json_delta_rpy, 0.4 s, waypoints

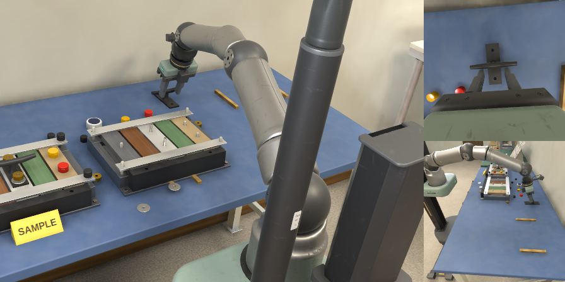R 807 -189 822, 33 0 -94, 2 -100 0, 46. Base. Camera -492 622 1592, 68 -52 -52, -55 -83 11

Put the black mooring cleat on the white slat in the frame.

{"arm": {"position": {"x": -0.1, "y": 0.2, "z": -25.4}}, "base": {"forward": 0.0, "left": -0.2, "turn_left": 0.0}}
